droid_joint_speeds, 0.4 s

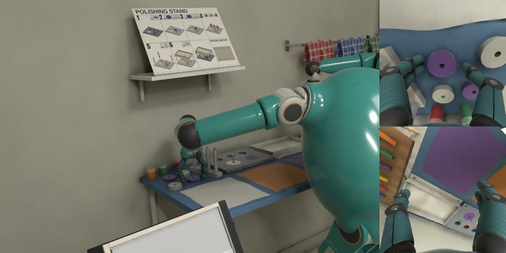R joints 111 69 -80 110 102 -86 -73, 464 -180 181, -1 0 -100, -73 68 1, 126, tips 0 -75 146, 12 74 147, -12 74 147. L joints 34 78 -18 99 -102 88 117, 435 453 16, -1 -1 -100, -8 100 -1, 73, tips 0 46 145, 12 -45 146, -12 -45 146. Torso joints 431. Base. Camera -974 928 558, 93 -31 -21, -33 -94 -7

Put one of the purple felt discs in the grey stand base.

[0.00, 0.00, 0.00, 0.00, 0.00, 0.00, 0.00, 0.00, 0.000, 0.000, 0.000, 0.000, 0.000, 0.000, 0.000, 0.000, 0.000, 0.01, 0.00, 0.00, 0.00, 0.00, 0.01, 0.00, 0.50, 0.000, -0.013, 0.000, 0.000, 0.012, 0.000, 0.000, 0.012, 0.000, 0.000, 0.000, 0.000, 0.000]
